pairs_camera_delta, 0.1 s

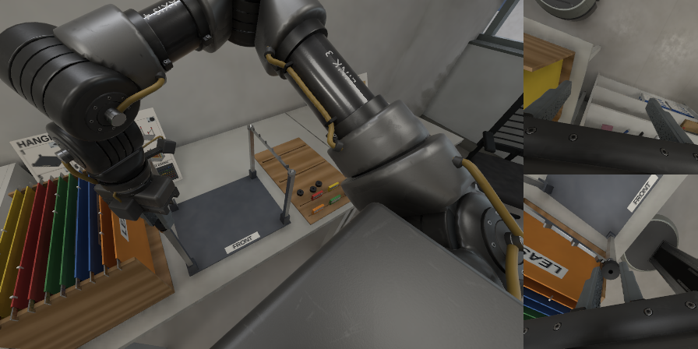R -206 94 410, 0 68 73, 98 14 -12, 26. L -569 283 200, 0 68 73, -79 45 -42, 110. Base. Head -38 47. Camera 642, 0 -68 -73

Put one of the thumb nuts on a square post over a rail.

R: position x=+0 y=+0 z=+0 rotation rx=+0.0 ry=+19.7 rz=+21.1 grip=-26 | L: position x=+0 y=+0 z=+0 | base forward=+0 left=+0 turn_left=+0.0
